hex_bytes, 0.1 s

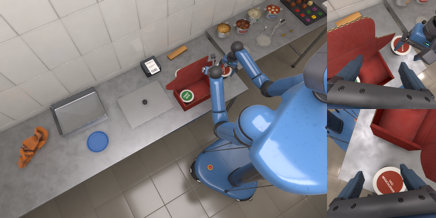R 398 1368 854, -13 98 -17, -89 -4 45, 90. L 275 1251 790, 7 82 57, 99 2 -16, 91. Base. Camera 1496, -2 92 39, 100 2 0

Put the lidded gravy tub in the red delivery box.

70882780E81A7C27C80AE7E48AA9187B77EA84F083800800800
